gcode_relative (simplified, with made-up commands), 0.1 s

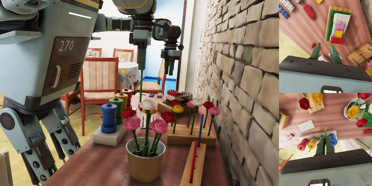R 407 -67 286, 1 -1 -100, 6 -100 1, 6. L 478 312 211, 0 1 -100, 62 -79 -1, 32. Base. Camera 549 -764 381, -20 94 -26, 98 22 4

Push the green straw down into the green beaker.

T1 G91 G1 X-16.8 Y9.7 Z1.8 A0.0 B0.0 C0.0 S6.7
